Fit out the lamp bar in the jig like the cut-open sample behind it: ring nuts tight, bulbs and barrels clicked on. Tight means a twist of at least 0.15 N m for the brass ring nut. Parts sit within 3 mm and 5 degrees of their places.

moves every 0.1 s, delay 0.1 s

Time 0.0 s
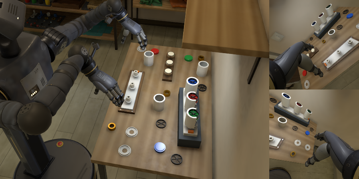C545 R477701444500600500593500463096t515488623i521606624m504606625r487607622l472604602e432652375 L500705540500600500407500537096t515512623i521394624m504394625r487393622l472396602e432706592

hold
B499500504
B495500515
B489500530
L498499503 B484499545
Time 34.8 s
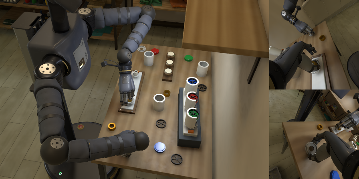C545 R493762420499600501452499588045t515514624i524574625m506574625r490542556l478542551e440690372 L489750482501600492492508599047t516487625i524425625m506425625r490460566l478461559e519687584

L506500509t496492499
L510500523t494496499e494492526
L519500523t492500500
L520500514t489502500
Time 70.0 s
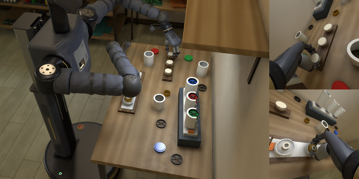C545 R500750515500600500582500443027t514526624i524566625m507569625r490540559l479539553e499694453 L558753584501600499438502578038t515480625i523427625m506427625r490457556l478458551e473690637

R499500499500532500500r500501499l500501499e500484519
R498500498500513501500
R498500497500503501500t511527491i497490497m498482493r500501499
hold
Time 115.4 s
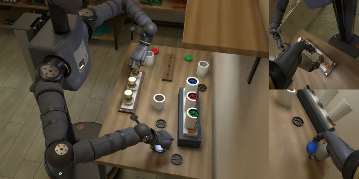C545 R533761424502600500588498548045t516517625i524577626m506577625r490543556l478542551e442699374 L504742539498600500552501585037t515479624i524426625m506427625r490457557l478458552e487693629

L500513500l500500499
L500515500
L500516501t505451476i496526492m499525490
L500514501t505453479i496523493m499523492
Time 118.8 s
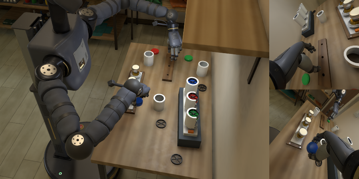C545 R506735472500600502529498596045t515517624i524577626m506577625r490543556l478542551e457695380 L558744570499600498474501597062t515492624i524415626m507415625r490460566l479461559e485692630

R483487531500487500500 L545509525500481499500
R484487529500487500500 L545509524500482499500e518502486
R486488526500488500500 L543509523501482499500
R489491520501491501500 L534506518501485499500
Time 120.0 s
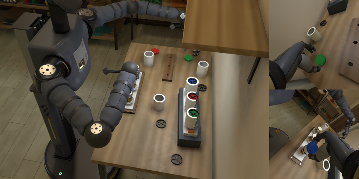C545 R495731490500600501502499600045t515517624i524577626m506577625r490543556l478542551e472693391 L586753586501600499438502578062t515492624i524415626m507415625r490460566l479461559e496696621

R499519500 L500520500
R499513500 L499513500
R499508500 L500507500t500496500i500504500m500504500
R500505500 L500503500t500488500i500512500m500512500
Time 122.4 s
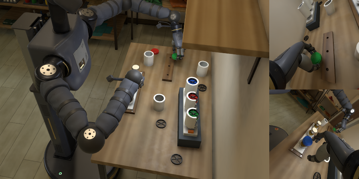C545 R502733480500600502507498600062t515509624i524585626m506585625r490541564l478540557e467694386 L562747572502600499470502595045t515483624i524423625m506424625r490458556l478458551e487694629

R530507454500505500500 L462487479500516501500
R531509453500506500500r500500502l501500501 L462487479500516501500
R531509453500506500500 L463487479500516501500
R531508454499505500500e491500495 L463487479500516501500
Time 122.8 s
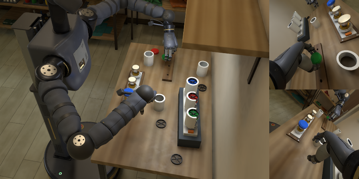C545 R515736460500600502515498599062t515509624i524585626m506585625r490540566l478540558e459696381 L546742563500600499493501600045t514483624i524423625m506424625r490458556l478458551e483692632

R531508455499505500500l500499501e495498497 L463487479499516500500
R531508455500506500500e498500499 L463487479499516500500
R531509454500506500500e501502501 L463487480500516501500
R531509454499506499500e505502503 L463487479500516501500
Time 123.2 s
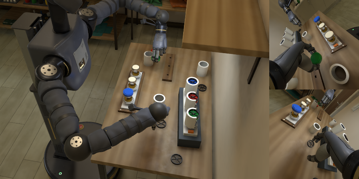C545 R529740441500600502523498597062t515509624i524585626m506585625r490540566l478539560e456696380 L530736554501600498517502599045t514483624i524423625m506424625r490458556l478458551e481691633

R531509454499506499500e509502505 L463488479500515501500
R531509455499505500500e513502508 L463488479500515501500
R529512457499505500500e515503510 L464487480500515500500
R527515460500505499500e517504511 L467488482500514500500
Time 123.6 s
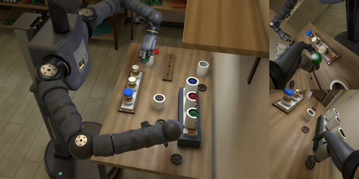C545 R542744421500600502531498595062t515509624i524585626m506585625r490540566l478539560e460697382 L514731545500600499539501592045t514483624i524423625m506424625r490458556l478458551e483690632

R521516469500504499500 L475491486500511501500e510496493
R514514479499503500500 L483494490500508501500
R507508490 L491497495
L496499499
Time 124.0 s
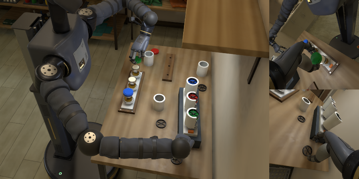C545 R550750409500600502536498593062t515509624i524585626m506585625r490540566l478539560e466698387 L505727539499600499552501585045t514483624i524423625m506424625r490458556l478458551e487689629

hold
hold
R501511500 L500512500
R502522500500501499500 L499523500
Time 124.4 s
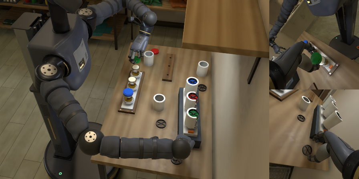C545 R550750409501600501536498593062t515509624i524585626m506585625r490540566l478539560e467699387 L504728539499600499552502585045t514483624i524423625m506424625r490458556l478458551e487689629

R501526501 L499524500
R500521501 L500519500
R499514500 L500513500
R499508500t500504500i500496500m500496500 L500508500
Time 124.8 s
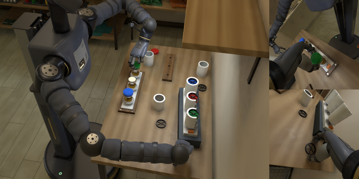C545 R551760409501600502537498593062t515509624i524585626m506585625r490540566l478539560e467703389 L504737539499600499552502585045t514483624i524423625m506424625r490458556l478458551e486692629

R500503500t500512500i500489500m500488500 L499506500
R500502500i500489500m500488500 L500505500
Rt500505500i500499500m500499500r500500499 L500503500
Rt500509499i499499499m500499499r500500497l501501498 L500502500
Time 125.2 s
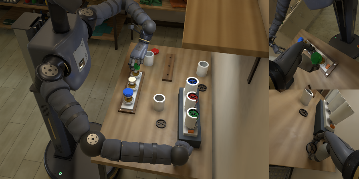C545 R551761409501600501537498593047t515514625i524576626m506576626r490540566l478539560e467704389 L504740539499600499552502585045t514483624i524423625m506424625r490458556l478458551e486693629

Rt501515498i499496499m500496498
Ri499494499m500494498r500500497l501501497
Rt501515497i500492499m500493498r500500497
Rt501515498m500493499r500500497l500500498
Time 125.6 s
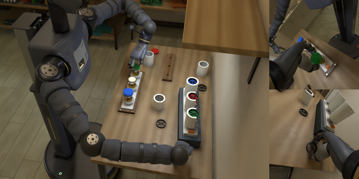C545 R551762409501600501537499593046t515517624i523577625m506577625r490541563l479540557e467704389 L504740539499600499552502585045t514483624i524423625m506424625r490458556l478458551e486693629

R500500501r500500497l500500498 Lt501489499i500505500m500505499r500499500
R499491502r500500497l500500498 Lt500496500i500502500m500502500
R498481503l500501498 L501499500t500501500i500499500m500499500r500501500
R495474508500499500500r500501497l500501498 Lt500502500i500498500m500498500r500501500
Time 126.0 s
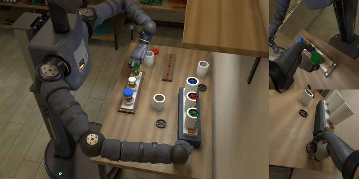C545 R551759410501600501537498593045t515517624i524577625m506577625r490540560l479540554e467704389 L504740539499600499552502585046t514484625i524423626m506423625r490457556l478458551e486693629

R490473515500498500500 L500497500t500503500i500497500m500497500
R484472524501498500500r500501498l500501498 L500490501t500504500i500496500m500496500
R478473532501498500500e483488486 L500483502t500505500i500495500m500494500r500500503l500500503
R473478538500497500500 L502485506t501504500r500501504l500501503
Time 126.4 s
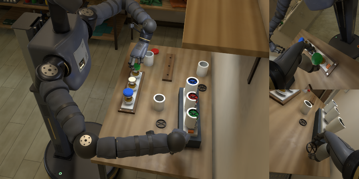C545 R545748418502600502535498594045t515517624i524577625m506577625r490541557l478541552e463700385 L504737539499600499552502586054t514488625i524419625m506419625r490458556l478459551e486692629

R471484542500497501500r500501499 L505490511500499500500i500497500r500501507l501502506
R471487544500497501500 L510495520500498500500t501502500i500498500m500498500
R471488545501497501500 L514498528500498500500r500500504l500500503
R470488545501497500500 L519501539500497500500l500500502
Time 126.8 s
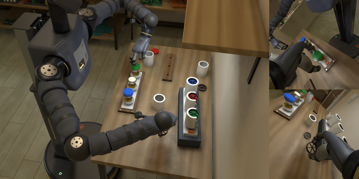C545 R533741435501600501530499595045t515517624i524577625m506577625r490542556l478542551e457697380 L507733546499600499550502586061t515491625i524415625m506415625r490459563l479461557e483690632

R470488544501497500500e498493498 L522504546500497500500r500500502
R471488544500497500500 L524507549500496500500
R471489544500497501500 L524508549500496500500l500501501
R471489544501497501500 L524509548500496500500
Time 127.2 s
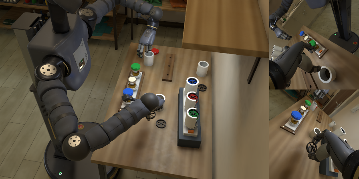C545 R520736454501600501526499596045t515517624i524577625m506577625r490542556l478542551e455694379 L517735565499600498546502589062t515492625i524415625m506415625r490459565l479461559e474688637

R471489544501497500500 L524509548501497500500l500500501
R470488544500497500500 L524510548501497500500
R470488543500497500500 L524512547501496500500
R472489543e521492513 L522519544500496500500
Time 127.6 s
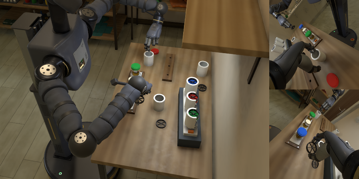C545 R507731473501600501522499598045t515517624i524577625m506577625r490542556l478542551e460693382 L527739586499600498541503591062t515492625i524415625m506415625r490459566l478461560e469688639

R474490540501498501500e523490516 L519524539500497500500
R478492532501498501500e520493515 L514523529501498499500
R484494522501498500500 L509518519e506502498
R492496510 L505509509501499500500e505499498
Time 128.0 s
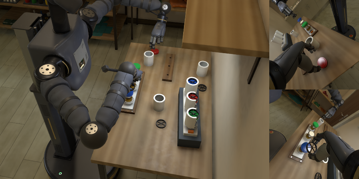C545 R497727488500600502519498598045t515517624i524577625m506577625r490542556l478542551e469690388 L534749601499600498537503593062t515492625i524415625m506415625r490459566l478461560e471690638

R497499502500500500500 Le502498499
hold
R500500500
R501501500 L500502500
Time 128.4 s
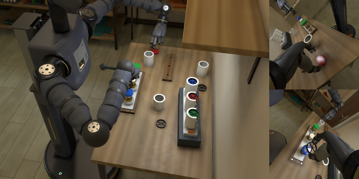C545 R495726490501600502519498598045t515517624i524577625m506577625r490542556l478542551e471689389 L535750603499600498536502593062t515492625i524415625m506415625r490459566l478461560e472690638

R500510499 L499512499
R499519498 L499522498500500499500
R500520498 L500524498
R500516499 L500520500
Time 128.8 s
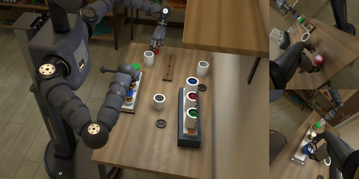C545 R495732490500600502519498598045t515517624i524577625m506577625r490542556l478542551e470691389 L534756602500600498536502593062t515492625i524415625m506415625r490459566l478461560e472691637

R500512500 L500513500
R500509500 L500507500t500496500i500504500m500504500
R500507500 L500503500t500488500i500512500m500512500
R500505500 Lm500512500
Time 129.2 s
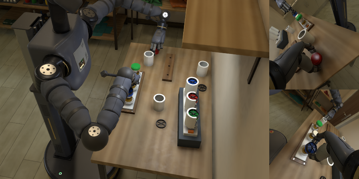C545 R495737490500600502519498598045t515517624i524577625m506577625r490542556l478542551e470694389 L534761602500600498536502593058t515490625i524417626m506417625r490459566l478461560e473692637

L500501499t500498500i500501500m500501500
Lt501494499i499501499m500501499r500500499l501500498
Lt501488498i499504499m500503498r500500497
Lt501486498i499507499m500506498l501500497
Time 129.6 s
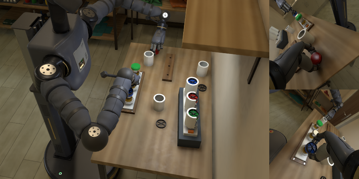C545 R495737490501600502519498598045t515517624i524577625m506577625r490542556l478542551e470695389 L534761602500600498536502593047t515484624i524422625m506422625r490459565l479461559e473692637

Lt500486498i499509499m500508498r500500497
Lr500500497l500500497
Rt501511499i499494500m500495499 L500498500
Rt500504500i500498500m500498500 L499489499m500507499r500500497l500500498
R500500500t500499500i500501500m500501500 L499480497r500500497l500499498
